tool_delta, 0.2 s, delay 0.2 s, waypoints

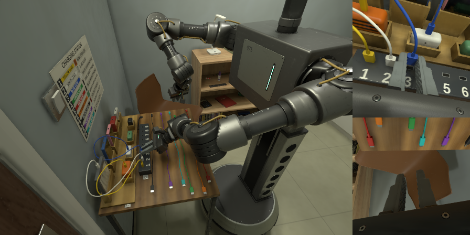R -30 604 911, -21 87 45, -91 0 -42, 18. L -185 660 563, -86 50 -13, -15 0 99, 15. Base. Camera 728, -3 63 77, 100 4 0

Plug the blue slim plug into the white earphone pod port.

R500500500500500500500 L491502505500500500485 B500500500
